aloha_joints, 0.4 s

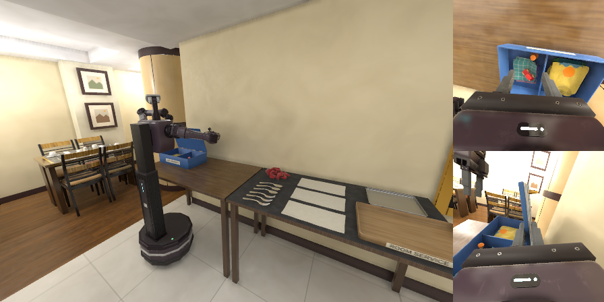R joints 68 58 -79 93 -11 54 51, 539 -70 325, 0 100 0, 95 0 31, 13. L joints 138 54 -103 138 -72 38 2, 318 119 327, 0 -21 -98, 0 98 -21, 58. Torso joints 747. Base. Camera -881 -1359 656, 80 54 -26, 55 -83 -3
[2.406, 0.935, -1.797, 2.410, -1.256, 0.666, 0.027, 0.52, 1.192, 1.004, -1.371, 1.626, -0.190, 0.951, 0.889, 0.11, 0.747, 0.000, 0.000, 0.000]

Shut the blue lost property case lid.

[2.406, 0.933, -1.796, 2.410, -1.255, 0.668, 0.029, 0.55, 1.192, 1.004, -1.371, 1.626, -0.190, 0.950, 0.890, 0.11, 0.747, 0.000, 0.000, 0.000]
